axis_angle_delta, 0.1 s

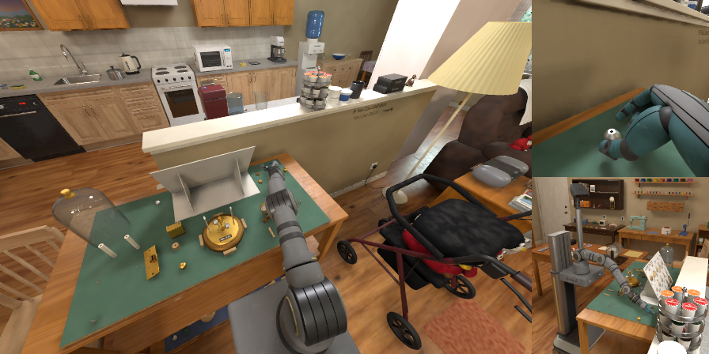R 770 -180 37, 72 29 -63, 49 -85 17, 20, tips 13 17 105, 13 62 105, 5 36 62. Base. Camera 17 128 709, 68 -27 -68, -37 -93 0

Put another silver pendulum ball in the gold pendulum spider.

position: -0.2 0.3 -1.2; rotation: -0.12 0.34 -0.93 0.1; gripper: 2.0; thumb: 0.0 0.0 0.0; index: 0.0 0.0 0.0; middle: 0.0 0.0 0.0
base: 0.0 0.0 0.0
